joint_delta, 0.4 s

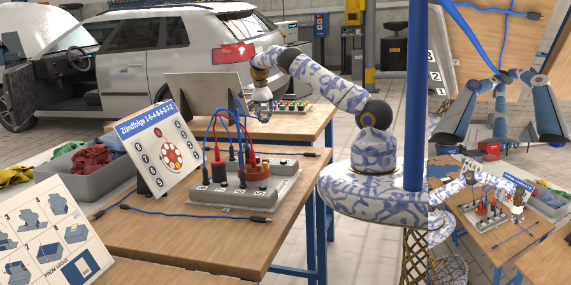R joints 14 57 -49 59 38 77 58, 539 -364 981, -1 -5 -100, -39 -92 5, 7, tips 0 -3 147, 22 12 146, -4 5 148. Torso joints 542. Base. Camera -65 1461 1496, 40 -87 -30, -91 -39 -9

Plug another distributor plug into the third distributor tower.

R504390476673467459386516t500524483i469484481m530480472
